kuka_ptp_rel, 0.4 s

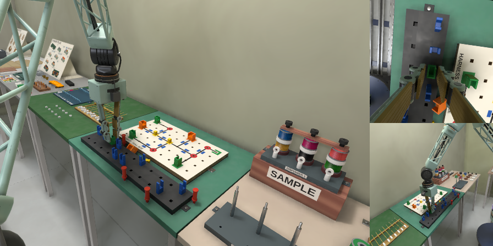R joints -46 39 106 0 35 136, 552 536 43, 0 0 -100, 100 0 0, 28. Torso joints 57. Base. Camera 103 -249 530, 69 58 -43, 67 -74 7

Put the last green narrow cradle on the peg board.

GRIP(9.4)
